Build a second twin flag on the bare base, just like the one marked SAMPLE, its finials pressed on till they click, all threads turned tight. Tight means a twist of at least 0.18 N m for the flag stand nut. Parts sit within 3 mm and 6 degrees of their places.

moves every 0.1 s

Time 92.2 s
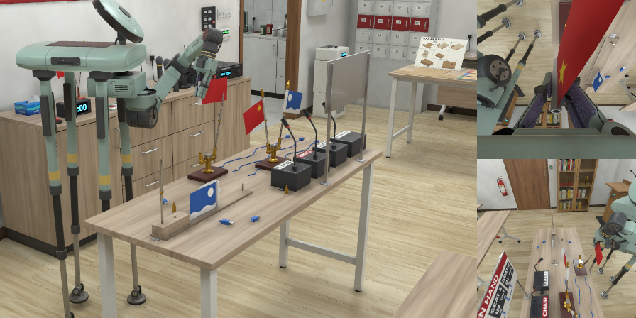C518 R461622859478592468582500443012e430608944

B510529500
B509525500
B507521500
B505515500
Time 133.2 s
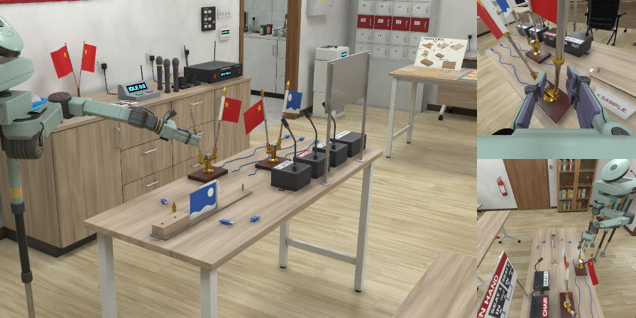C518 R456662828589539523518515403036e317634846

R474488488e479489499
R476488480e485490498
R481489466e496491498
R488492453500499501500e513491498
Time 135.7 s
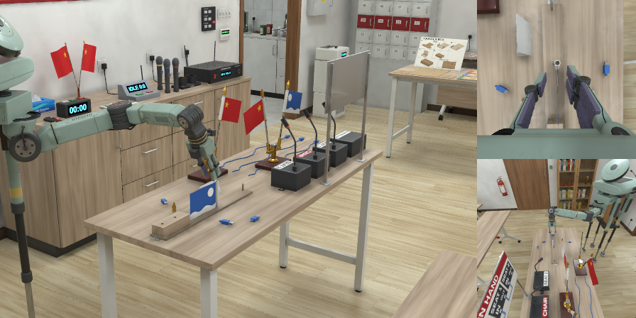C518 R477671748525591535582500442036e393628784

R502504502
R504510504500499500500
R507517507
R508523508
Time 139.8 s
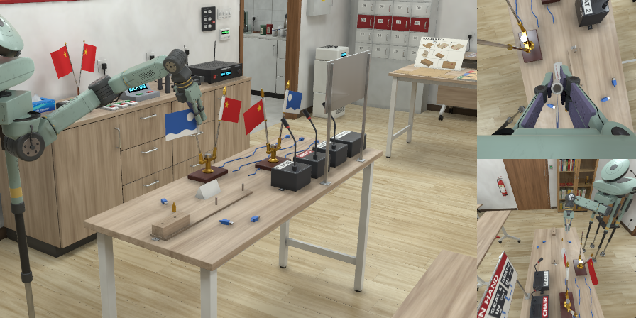C518 R463629791531590531570500429012e372611810

R479461540500505500500
R481462541500505500500
R482462542500505500500
R484466537501503501500
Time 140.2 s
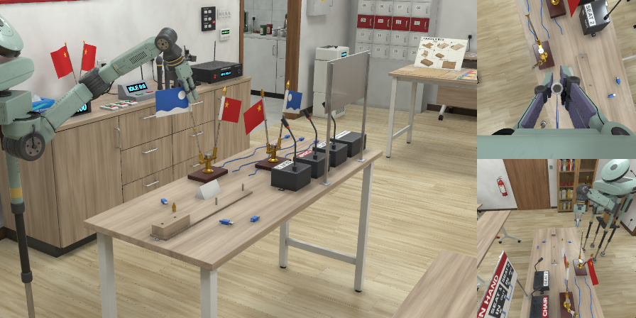C518 R455612809533590528565500424012e362604816

R486470533501502500500
R491479522
R495487514
R498494506
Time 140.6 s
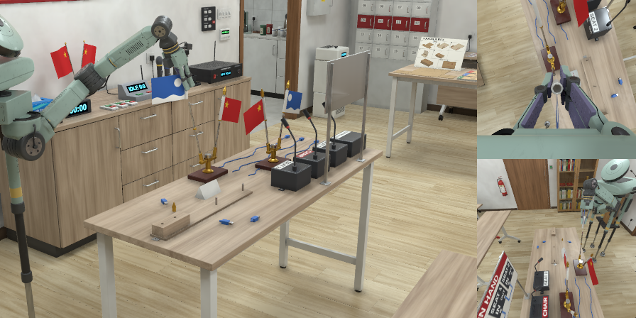C518 R451604817534590528564500423012e358600816

hold
hold
hold
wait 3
R504503505500501500500
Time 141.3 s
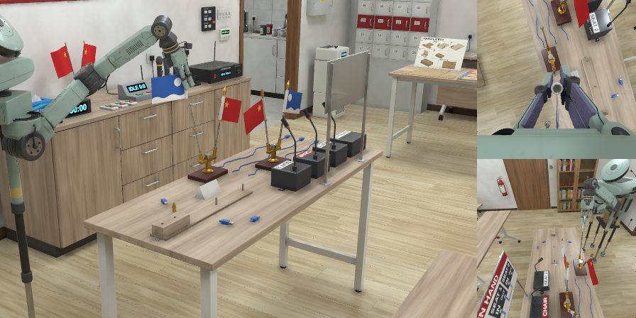C518 R451604818534590528564500423012e358600816

R507506509
R506509509
R504510505
R502508503
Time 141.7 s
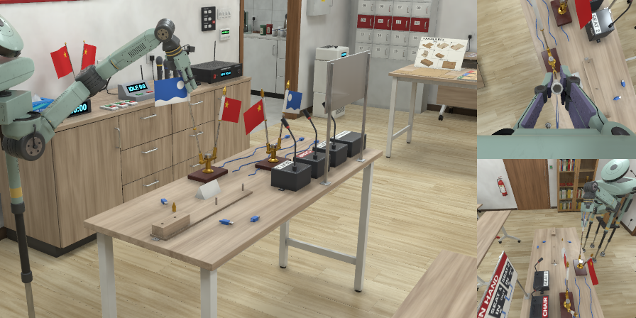C518 R454608821534590528563501422012e358602817

R501506502
R501505503499500500500
R502504503
R502505502
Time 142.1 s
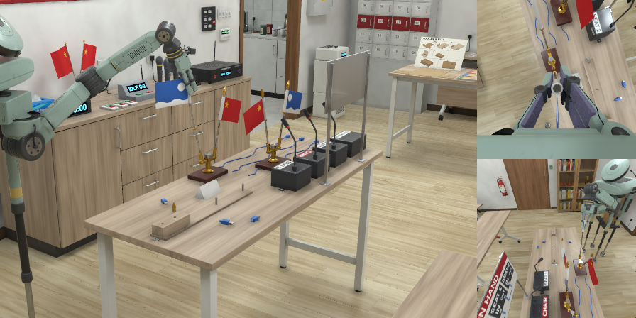C518 R454610822534590527563500422012e358603818

R501505501501500499500
R498503498506500496500
R496502495512500493500
R495502493514500491500
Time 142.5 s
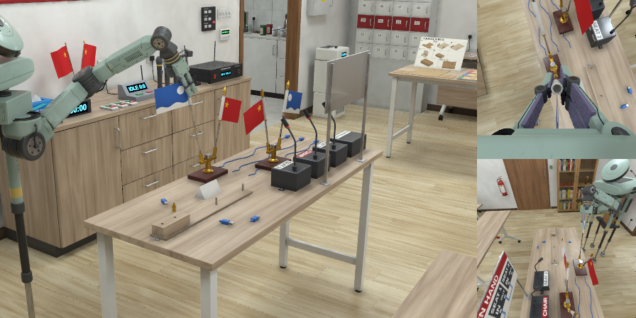C518 R454612821540583538563505423012e354604822

R496503494513500491500
R498503496508500494500
hold
hold
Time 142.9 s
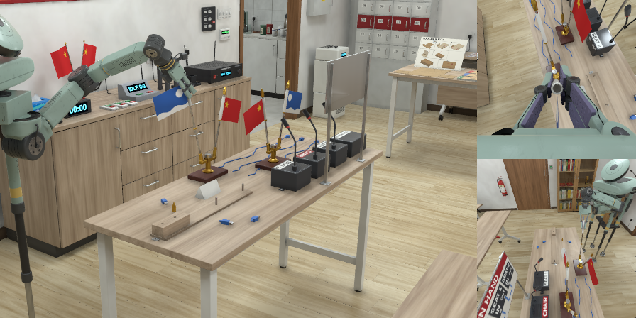C518 R453613819546576546564508423012e349604825

hold
R500504501499499500500
R501510503499497500500
R503520506498493499500
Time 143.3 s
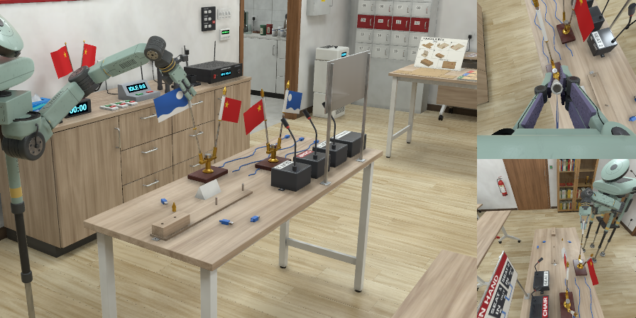C518 R453615820545576546566507425012e350605825

R505527507498489498500e508513503
R505531508498487498500
R504532507498486497500
R504532507498488497500
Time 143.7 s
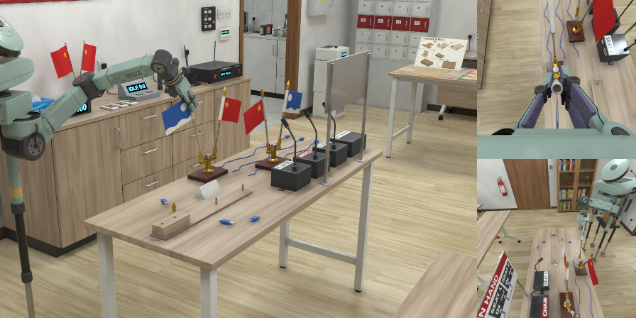C518 R455629823539576552579501439012e353610826

R504531506499491498500
R503523505501495500500
R501515503501498500500
R500507502
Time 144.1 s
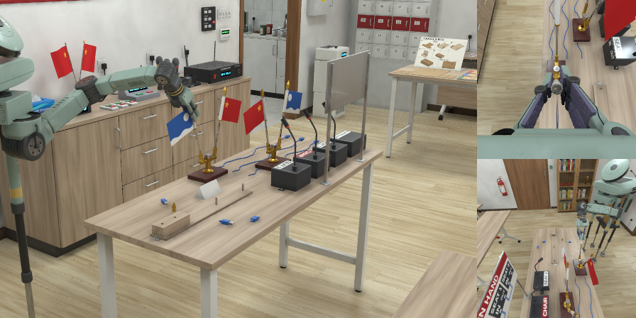C518 R456637825537576554583499444012e354614828

hold
hold
R500503501501500501524
hold
hold
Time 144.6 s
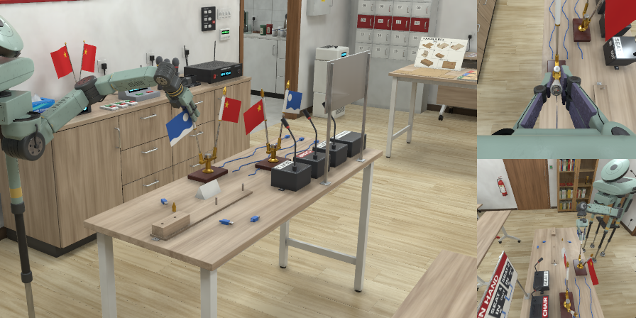C518 R456638825537576554583499444016e354615828

hold
hold
R500499499
hold
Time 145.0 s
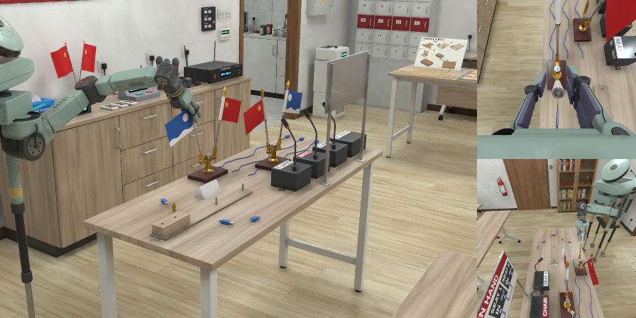C518 R456638825537576554583500444036e354614828

hold
hold
R499494499
R498487497500500500503
R496478495500500500503
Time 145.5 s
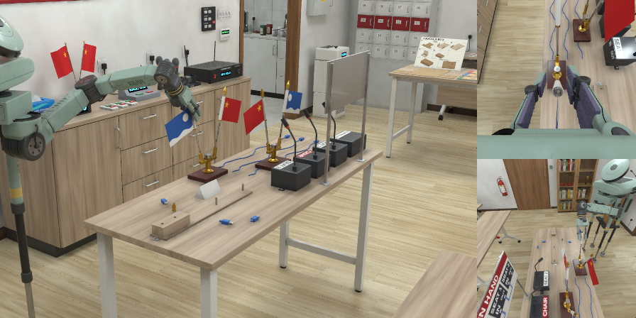C518 R456635824537576554583500444036e354613827

R496473494
R495471494
R495470493
R495469493
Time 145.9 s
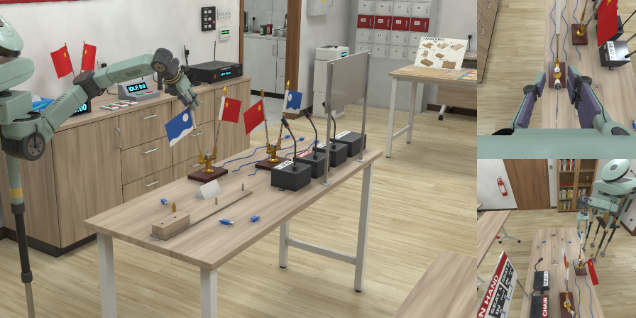C518 R454623822537576554583500444039e354607824

R496471492
R496477490
R496484485499501501500
R495492471497504502500
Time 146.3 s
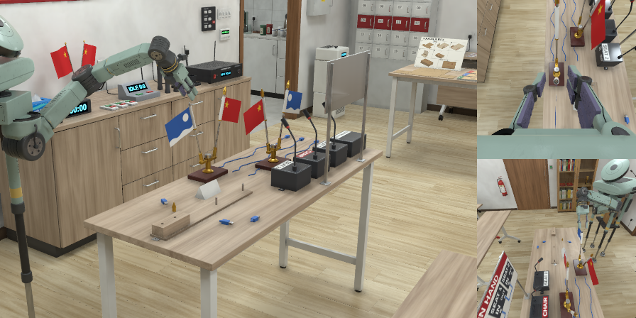C518 R452613817536576553583500444039e354602820

R494501458495507504500
R493510448492509506500
R493517445491511508500
R493524445491512509500e517513496
